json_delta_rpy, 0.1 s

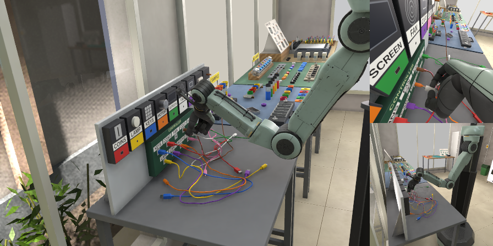R 434 -494 973, 43 -19 -88, -75 -61 -23, 0, tips 21 42 128, 25 67 131, 8 54 75, -14 52 67. Base. Camera 825 767 1550, -26 -89 -36, -95 31 -8

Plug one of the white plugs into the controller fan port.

{"arm": {"position": {"x": 6.3, "y": -3.6, "z": -3.8}, "rotation": {"roll": 0.2, "pitch": -0.2, "yaw": 0.9}}}
